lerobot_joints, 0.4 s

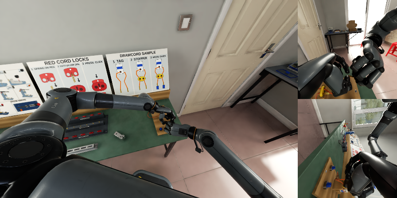R joints -1 48 -35 126 84 -33 -101, 431 -27 879, 62 47 -63, -38 88 28, 0, tips 17 39 108, 24 52 109, 6 44 68, -13 42 60. L joints 51 54 -75 111 94 -29 7, 448 -23 882, -40 -37 -84, -61 79 -6, 0, tips 17 -35 108, 25 -56 109, 6 -44 74, -13 -40 67. Torso joints 703. Base. Head 15 49. Camera 126 20 1455, 64 17 -75, 26 -97 0
{"right_j1.pos": -0.7, "right_j2.pos": 48.2, "right_j3.pos": -35.4, "right_j4.pos": 126.4, "right_j5.pos": 84.1, "right_j6.pos": -32.7, "right_j7.pos": -101.2, "right_grip.pos": 0, "right_thumb_x.pos": 16.9, "right_thumb_y.pos": 38.7, "right_thumb_z.pos": 108.0, "right_index_x.pos": 24.4, "right_index_y.pos": 52.2, "right_index_z.pos": 108.8, "right_middle_x.pos": 5.6, "right_middle_y.pos": 44.2, "right_middle_z.pos": 67.8, "right_ring_x.pos": -13.4, "right_ring_y.pos": 41.7, "right_ring_z.pos": 60.5, "left_j1.pos": 51.5, "left_j2.pos": 54.2, "left_j3.pos": -75.3, "left_j4.pos": 111.3, "left_j5.pos": 93.7, "left_j6.pos": -29.1, "left_j7.pos": 7.3, "left_grip.pos": 0, "left_thumb_x.pos": 17.3, "left_thumb_y.pos": -34.8, "left_thumb_z.pos": 107.6, "left_index_x.pos": 24.8, "left_index_y.pos": -56.2, "left_index_z.pos": 109.1, "left_middle_x.pos": 5.6, "left_middle_y.pos": -43.7, "left_middle_z.pos": 74.5, "left_ring_x.pos": -13.1, "left_ring_y.pos": -40.4, "left_ring_z.pos": 66.5, "t1.pos": 703.1, "forward.pos": 0.0, "left.pos": 0.0, "turn_left.pos": 0.0, "pan.pos": 14.9, "tilt.pos": 48.7}

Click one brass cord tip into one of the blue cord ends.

{"right_j1.pos": -0.7, "right_j2.pos": 48.2, "right_j3.pos": -35.4, "right_j4.pos": 126.4, "right_j5.pos": 84.1, "right_j6.pos": -32.7, "right_j7.pos": -101.2, "right_grip.pos": 0, "right_thumb_x.pos": 17.7, "right_thumb_y.pos": 41.4, "right_thumb_z.pos": 106.6, "right_index_x.pos": 24.4, "right_index_y.pos": 50.2, "right_index_z.pos": 107.7, "right_middle_x.pos": 5.6, "right_middle_y.pos": 44.2, "right_middle_z.pos": 67.9, "right_ring_x.pos": -13.4, "right_ring_y.pos": 41.7, "right_ring_z.pos": 60.6, "left_j1.pos": 51.5, "left_j2.pos": 54.2, "left_j3.pos": -75.3, "left_j4.pos": 111.3, "left_j5.pos": 93.7, "left_j6.pos": -29.1, "left_j7.pos": 7.3, "left_grip.pos": 0, "left_thumb_x.pos": 17.3, "left_thumb_y.pos": -40.5, "left_thumb_z.pos": 107.7, "left_index_x.pos": 24.4, "left_index_y.pos": -47.8, "left_index_z.pos": 108.2, "left_middle_x.pos": 5.6, "left_middle_y.pos": -43.8, "left_middle_z.pos": 73.8, "left_ring_x.pos": -13.3, "left_ring_y.pos": -39.9, "left_ring_z.pos": 66.3, "t1.pos": 703.1, "forward.pos": 0.0, "left.pos": 0.0, "turn_left.pos": 0.0, "pan.pos": 14.9, "tilt.pos": 48.7}
